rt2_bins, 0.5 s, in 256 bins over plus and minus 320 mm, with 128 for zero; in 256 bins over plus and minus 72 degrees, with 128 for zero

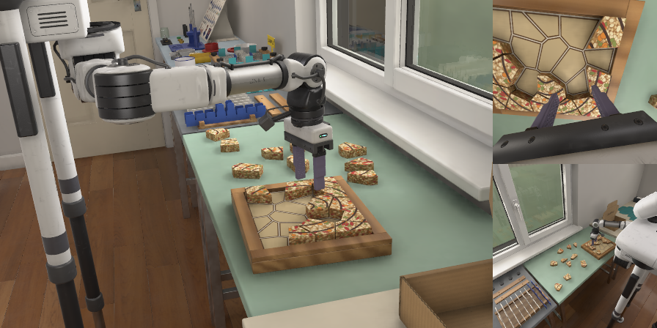R 641 -228 78, 1 -2 -100, -25 97 -2, 62. Base. Camera 320 -1262 542, 17 92 -37, 98 -21 -7

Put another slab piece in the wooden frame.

0 129 180 128 128 128 169 107 128 128 128
